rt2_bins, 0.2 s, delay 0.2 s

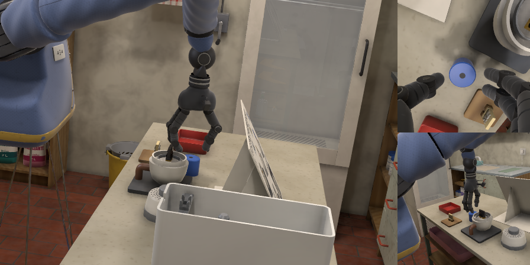R 562 -39 873, 1 0 -100, -94 -35 0, 64, tips 0 -44 176, 15 43 178, -15 43 178. Camera 624 -1886 1493, -2 95 -30, 99 6 11

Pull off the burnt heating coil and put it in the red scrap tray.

0 115 96 142 127 129 103 202 128 133 128 128 123 128 128 123 128
